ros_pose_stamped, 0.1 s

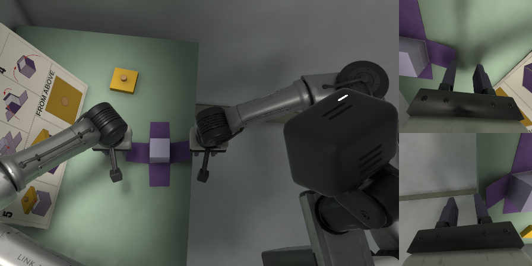R 408 58 827, 0 0 -100, 14 99 0, 36. L 441 298 835, 0 0 -100, 14 99 0, 36. Base. Camera 143 210 1740, 32 -15 -94, -16 -98 10
right_pose: {position: {x: 0.4075, y: 0.0584, z: 0.8271}, orientation: {x: -0.071, y: -0.997, z: 0.000, w: 0.000}}
right_gripper: {position: 0.0356}
left_pose: {position: {x: 0.4411, y: 0.2980, z: 0.8348}, orientation: {x: -0.071, y: -0.997, z: 0.001, w: 0.001}}
left_gripper: {position: 0.0360}
base: {forward: 0.0000, left: 0.0000, turn_left: 0.000}

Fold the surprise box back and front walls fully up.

right_pose: {position: {x: 0.4084, y: 0.0618, z: 0.8258}, orientation: {x: -0.071, y: -0.997, z: 0.000, w: 0.000}}
left_pose: {position: {x: 0.4426, y: 0.3081, z: 0.8287}, orientation: {x: -0.071, y: -0.998, z: -0.001, w: 0.000}}
